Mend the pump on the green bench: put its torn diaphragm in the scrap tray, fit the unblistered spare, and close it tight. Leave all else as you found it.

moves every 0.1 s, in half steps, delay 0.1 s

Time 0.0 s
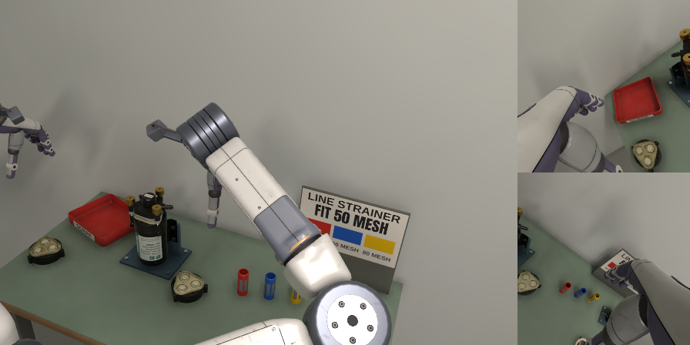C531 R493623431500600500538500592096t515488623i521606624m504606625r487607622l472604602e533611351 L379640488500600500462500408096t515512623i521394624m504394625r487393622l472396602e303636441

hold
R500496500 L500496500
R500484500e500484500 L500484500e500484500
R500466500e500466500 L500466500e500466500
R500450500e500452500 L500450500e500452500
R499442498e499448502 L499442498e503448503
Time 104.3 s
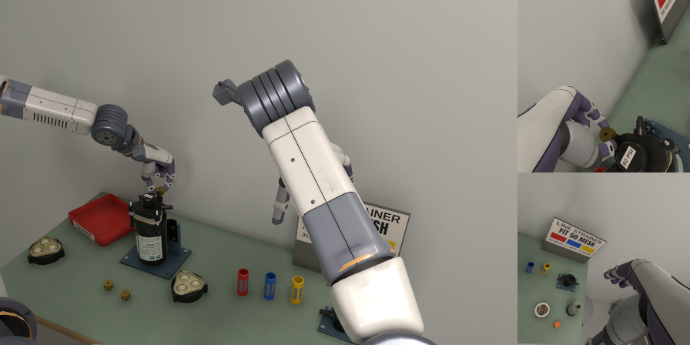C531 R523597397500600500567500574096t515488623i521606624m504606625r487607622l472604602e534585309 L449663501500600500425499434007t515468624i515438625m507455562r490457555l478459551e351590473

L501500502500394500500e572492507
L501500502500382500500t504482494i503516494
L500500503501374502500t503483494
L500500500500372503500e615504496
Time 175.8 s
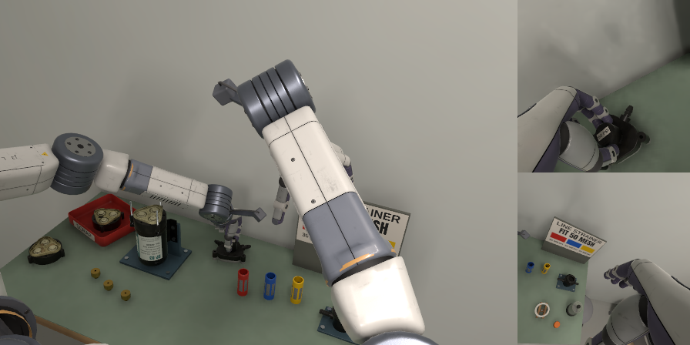C531 R523597397500600500567500574096t515488623i521606624m504606625r487607622l472604602e534585309 L495703500500600500479500402027t515475624i524433625m506433625r490459563l479461557e415621456

Lr500500497
Lt501479494l500500498
Lr500499497l500500498
hold
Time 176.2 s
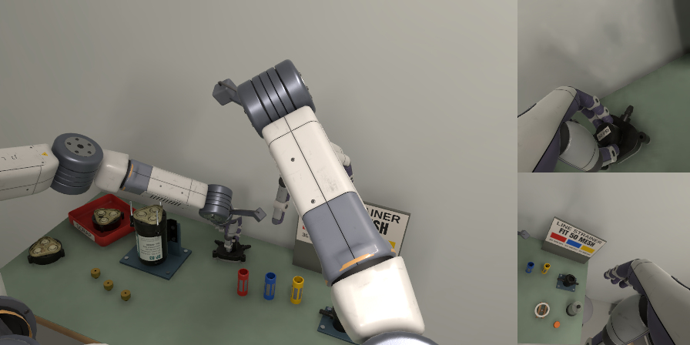C531 R523597397500600500567500574096t515488623i521606624m504606625r487607622l472604602e534584309 L495703500500600500479500402026t515475624i524434625m506433625r490459560l479460554e415621456

L500490500r500499497l500499498
L500472500
L496446498e486458522
L490418490500502500500t502479494r500499499l500499499e470438534
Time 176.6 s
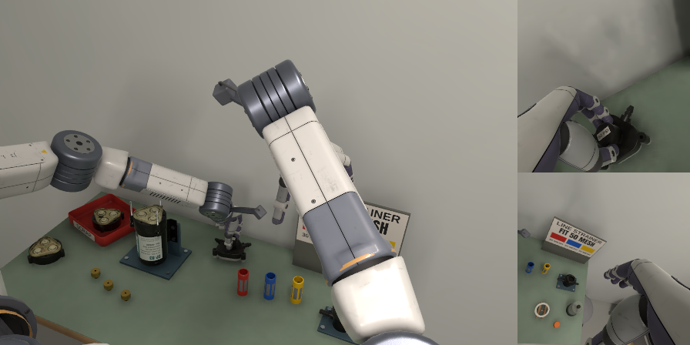C531 R523597397500600500567500574096t515488623i521606624m504606625r487607622l472604602e534585309 L495700500500600500479500402026t515475624i524434625m506433625r490458557l478459552e415620457

L480396480500506500500e454424543
L472382468500510500500e438418544
L463376462500512500500e432416542
L458376459498514501500e429422534
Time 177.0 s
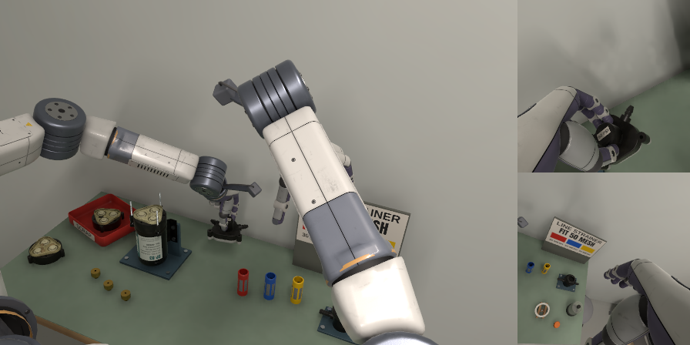C531 R523597397500600500567500574096t515488623i521606624m504606625r487607622l472604602e534585309 L491680496500600501475501403026t515475624i524434625m506433625r490458557l478458551e407606465

L452378461498514501500e424424528
L442382463498514501500e420428523
L424396473498514501500e406440521
L405410485498514501500e390450518
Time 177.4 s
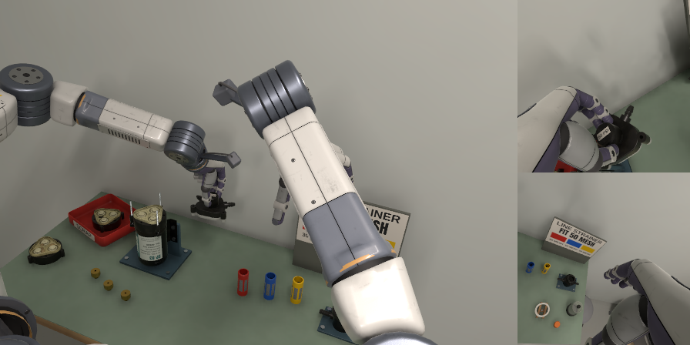C531 R523597397500600500567500574096t515488623i521606624m504606625r487607622l472604602e534585309 L481657488500600501466501406026t515475624i524434625m506433625r490458557l478458551e392592471

L387438497498514501500e370468515
L375466511498514501500e358488508
L375492518498514501500e362504500
L383508522498512501500e369516493
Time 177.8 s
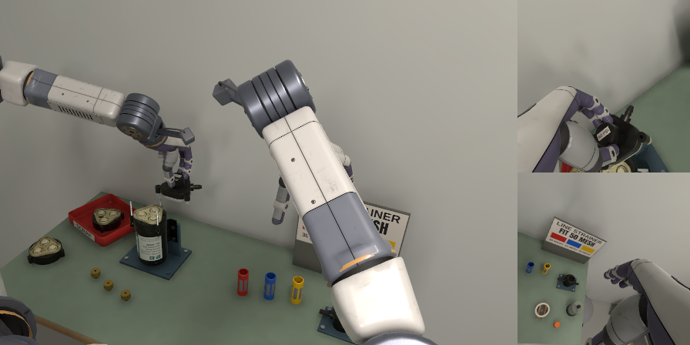C531 R523597397500600500567500574096t515488623i521606624m504606625r487607622l472604602e534585309 L459646489500600500457500410026t515475624i524434625m506433625r490458557l478458551e369585473

L414520517500510500500e404518490
L453534509
L484532502
L500520500498500501500
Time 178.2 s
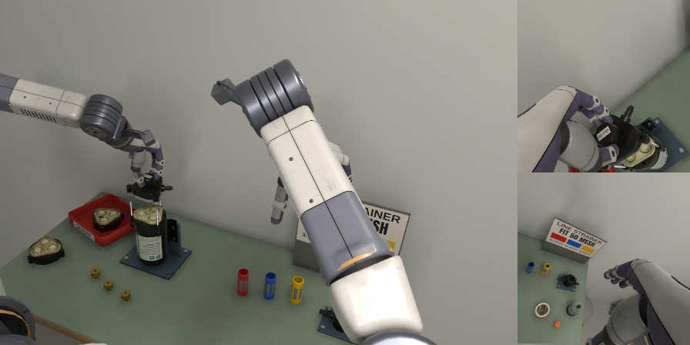C531 R523596397500600500567500574096t515488623i521606624m504606625r487607622l472604602e534585309 L444651491500600500452500412026t515475624i524434625m506433625r490458557l478458551e349588472

hold
hold
hold
hold
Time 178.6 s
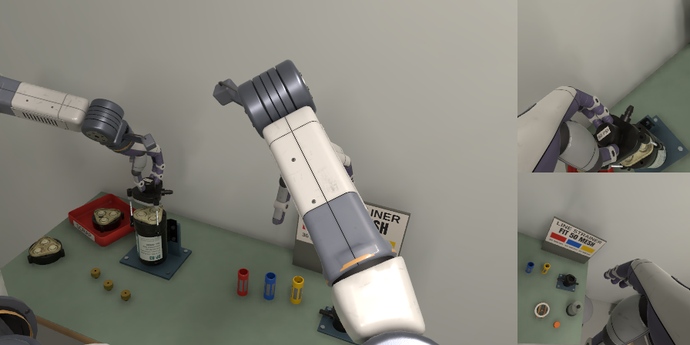C531 R523597397500600500567500574096t515488623i521606624m504606625r487607622l472604602e534585309 L444652491500600500452500412026t515475624i524434625m506433625r490458557l478458551e349589472

hold
hold
L500498500
hold
L500498500
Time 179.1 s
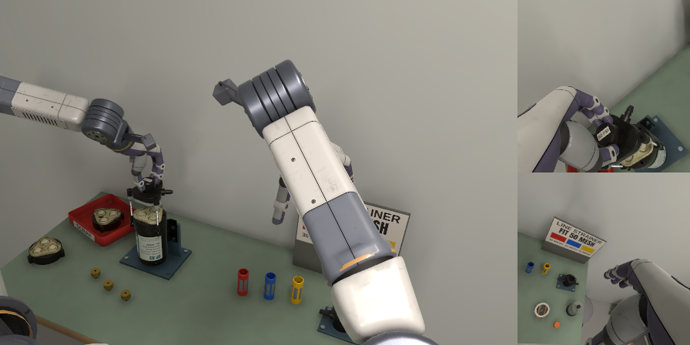C531 R523597397500600500567500574096t515488623i521606624m504606625r487607622l472604602e534585309 L444652491500600500452500412026t515475624i524434625m506433625r490458557l478458551e349589472

L500498500
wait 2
L500504500503498500500
L499508498503496500500
L500510497
